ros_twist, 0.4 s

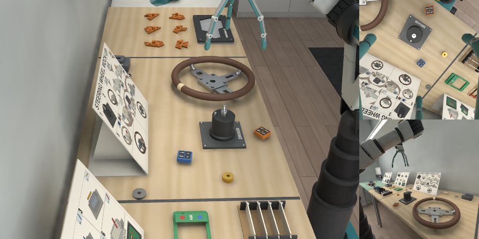R 439 -62 390, 0 0 -100, 0 100 0, 175, tips 0 -96 200, 83 48 200, -83 48 200. Base. Camera 708 1153 957, -8 -81 -58, -100 8 2

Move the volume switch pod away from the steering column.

twist: {linear: {x: 0.000, y: 0.000, z: 0.000}, angular: {x: -0.01, y: 0.00, z: 0.00}}
gripper: {position: 0.175}
thumb: {thumb_x: 0.000, thumb_y: 0.000, thumb_z: 0.000}
index: {index_x: 0.000, index_y: 0.000, index_z: 0.000}
middle: {middle_x: 0.000, middle_y: 0.000, middle_z: 0.000}
cmd_vel: {linear: {x: 0.058, y: 0.253}, angular: {z: 0.004}}
